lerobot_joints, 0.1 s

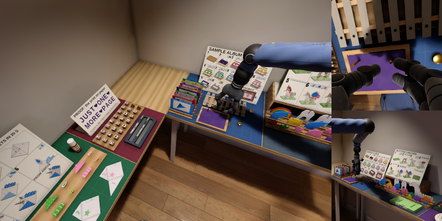R joints 94 43 -114 94 -62 2 -99, 809 -288 873, 4 10 -99, -50 -86 -11, 21, tips 0 -23 176, 15 21 178, -15 21 178. Torso joints 774. Base. Camera 136 0 1586, 65 6 -75, 9 -100 -1
{"j1.pos": 93.7, "j2.pos": 43.2, "j3.pos": -114.3, "j4.pos": 94.2, "j5.pos": -62.3, "j6.pos": 2.4, "j7.pos": -99.3, "grip.pos": 14, "thumb_x.pos": 0.0, "thumb_y.pos": -22.6, "thumb_z.pos": 176.2, "index_x.pos": 15.2, "index_y.pos": 21.4, "index_z.pos": 178.0, "middle_x.pos": -15.2, "middle_y.pos": 21.2, "middle_z.pos": 178.2, "t1.pos": 773.5, "forward.pos": 0.0, "left.pos": 0.0, "turn_left.pos": 0.0}

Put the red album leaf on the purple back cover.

{"j1.pos": 95.0, "j2.pos": 42.8, "j3.pos": -114.5, "j4.pos": 94.2, "j5.pos": -62.1, "j6.pos": 4.8, "j7.pos": -108.1, "grip.pos": 8, "thumb_x.pos": 0.0, "thumb_y.pos": -19.3, "thumb_z.pos": 176.3, "index_x.pos": 15.2, "index_y.pos": 17.2, "index_z.pos": 178.0, "middle_x.pos": -15.2, "middle_y.pos": 16.2, "middle_z.pos": 178.2, "t1.pos": 773.6, "forward.pos": -0.2, "left.pos": 0.0, "turn_left.pos": 0.0}
